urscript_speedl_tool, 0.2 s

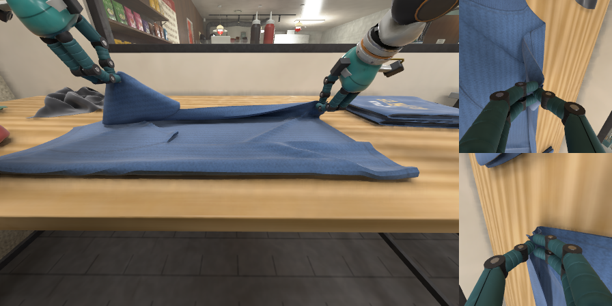R 257 92 430, 0 74 67, 0 67 -74, 0, tips 0 -9 145, 12 4 145, -12 4 145. L -247 18 354, 7 81 58, -3 -58 81, 0, tips 0 6 144, 12 -4 146, -12 -4 146. Base. Head 0 30. Camera 949, 0 50 87, 100 0 0

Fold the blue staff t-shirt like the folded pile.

speedl(in_tool([-0.002, 0.025, -0.013, 0.19, 0.00, 0.00]), a=5) # right
rq_move(255) # right
set_thumb([0.000, 0.000, 0.000]) # right
set_index([0.000, 0.000, 0.000]) # right
set_middle([0.000, 0.000, 0.000]) # right
speedl(in_tool([0.003, -0.094, 0.009, -0.21, -0.03, -0.01]), a=5) # left
rq_move(254) # left
set_thumb([0.000, 0.000, 0.000]) # left
set_index([0.000, 0.000, 0.000]) # left
set_middle([0.000, 0.000, 0.000]) # left
set_base([0.000, 0.000, 0.00])
set_head([0.00, 0.00])
